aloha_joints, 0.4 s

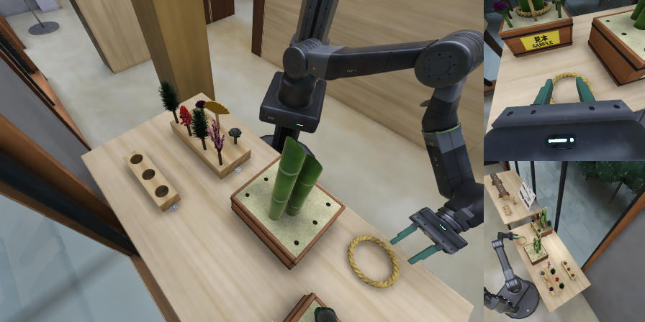R joints -56 72 60 -61 74 -51, 603 409 115, 64 -57 -53, -66 -75 1, 46. Torso joints 452. Camera 880 37 736, -55 -19 -82, -33 95 0
[-0.973, 1.262, 1.044, -1.068, 1.294, -0.884, 0.42, 0.452]

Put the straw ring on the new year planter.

[-1.025, 1.455, 0.859, -1.173, 1.325, -0.858, 0.38, 0.452]
